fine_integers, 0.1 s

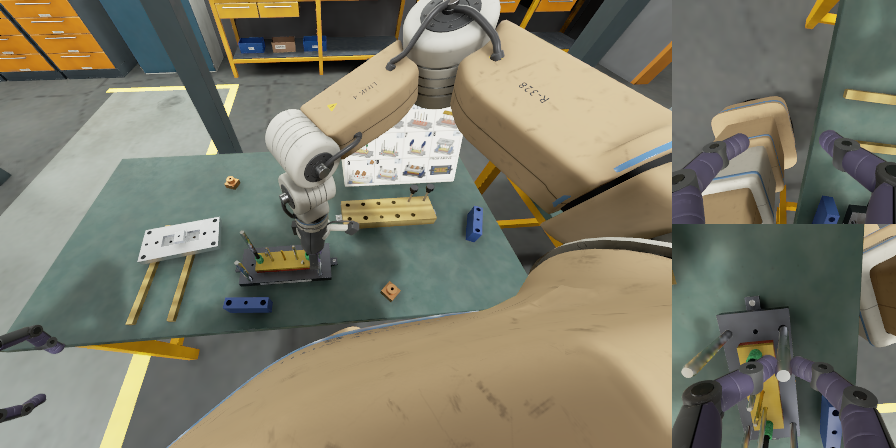R 316 -87 141, 0 0 -100, -88 47 0, 8, tips 0 -13 146, 0 12 146. L 289 418 171, 0 0 -100, 98 -18 0, 58, tips 0 38 145, 0 -37 146. Base. Head -24 56. Camera 81 -27 631, 51 -23 -83, -41 -91 0
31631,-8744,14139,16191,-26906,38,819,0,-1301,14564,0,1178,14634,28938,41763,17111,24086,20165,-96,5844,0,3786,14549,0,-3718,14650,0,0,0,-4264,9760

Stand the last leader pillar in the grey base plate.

31580,-8775,13621,16198,-26914,36,0,0,-584,14266,0,-19,14133,28924,41771,17111,24088,20163,-96,5840,0,3770,14550,0,-3710,14657,-3,-3,-5,-4264,9760
